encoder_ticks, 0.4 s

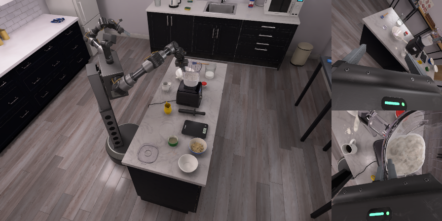R joints 128 12 -126 71 -64 33 -87, 669 -178 357, 26 7 -96, 81 -55 18, 8. L joints 81 117 -33 126 -65 33 -50, 323 511 459, 76 -30 -57, -11 -93 34, 110. Torso joints 773. Base. Camera 34 -1608 1490, 20 65 -73, 94 -33 -4
3502,2189,615,2851,1321,2423,1060,8,2966,3383,1672,3479,1311,2428,1481,110,773,0,0,2048

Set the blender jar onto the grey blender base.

3518,2197,626,2892,1321,2383,1082,0,2971,3388,1668,3478,1311,2432,1478,110,773,0,0,2048
